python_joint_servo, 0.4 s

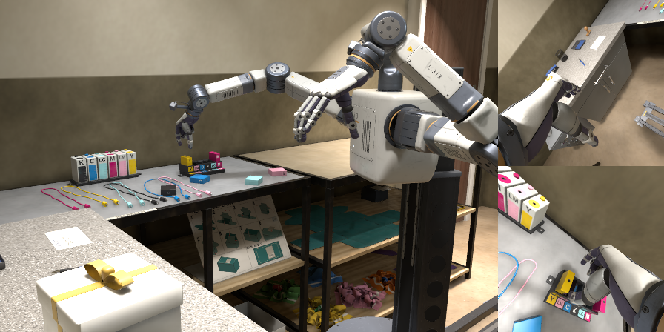R joints -58 134 38 66 84 -68 80, 651 -538 130, -4 -2 -100, 45 -89 0, 44, tips 15 7 124, 15 87 125, 6 44 74, -10 40 66, -21 39 60. L joints 98 88 -53 108 91 -97 20, 420 460 315, 0 0 -100, -100 0 0, 96, tips 15 12 123, 21 -106 124, 4 -106 125, -13 -107 122, -28 -104 102. Torso joints 577. Base. Camera 753 1340 458, -19 -96 -22, -98 19 0
right.servo_j([-1.013, 2.334, 0.667, 1.150, 1.461, -1.191, 1.401])
right.gripper.move(0.044)
right.move_thumb(0.015, 0.007, 0.124)
right.move_index(0.015, 0.087, 0.125)
right.move_middle(0.006, 0.044, 0.074)
right.move_ring(-0.010, 0.040, 0.066)
right.move_little(-0.021, 0.039, 0.060)
left.servo_j([1.706, 1.532, -0.931, 1.883, 1.593, -1.701, 0.348])
left.gripper.move(0.096)
left.move_thumb(0.015, 0.012, 0.123)
left.move_index(0.021, -0.106, 0.124)
left.move_middle(0.004, -0.106, 0.125)
left.move_ring(-0.013, -0.107, 0.122)
left.move_little(-0.028, -0.104, 0.102)
torso.move(0.577)
base.move(0.000, 0.000, 0.000)

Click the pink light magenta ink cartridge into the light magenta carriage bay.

right.servo_j([-0.982, 2.362, 0.590, 1.153, 1.513, -1.156, 1.407])
right.move_thumb(0.015, 0.006, 0.124)
right.move_middle(0.007, 0.044, 0.074)
right.move_ring(-0.010, 0.041, 0.066)
right.move_little(-0.021, 0.039, 0.059)
left.servo_j([1.705, 1.533, -0.932, 1.882, 1.593, -1.699, 0.346])
